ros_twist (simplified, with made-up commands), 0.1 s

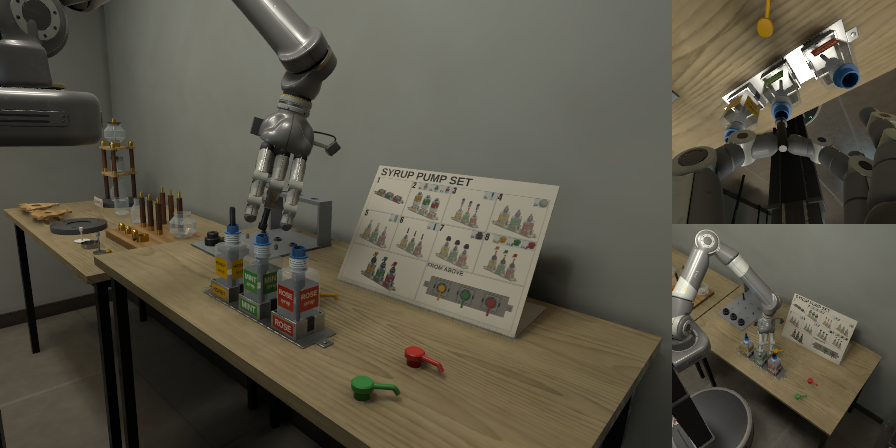R 425 -116 213, -25 6 -97, -37 -93 4, 7, tips 0 -18 157, 30 94 176, 0 12 160, -30 94 177. Base. Camera 88 -882 381, 52 82 -23, 85 -53 3

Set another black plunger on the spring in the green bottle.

twist: {linear: {x: 0.002, y: -0.001, z: -0.021}, angular: {x: 0.00, y: 0.00, z: 0.00}}
gripper: {position: 0.000}
thumb: {thumb_x: 0.000, thumb_y: 0.000, thumb_z: 0.000}
index: {index_x: 0.000, index_y: 0.000, index_z: 0.000}
middle: {middle_x: 0.000, middle_y: 0.000, middle_z: 0.000}
ring: {ring_x: 0.000, ring_y: 0.000, ring_z: 0.000}
cmd_vel: {linear: {x: 0.000, y: 0.000}, angular: {z: 0.00}}
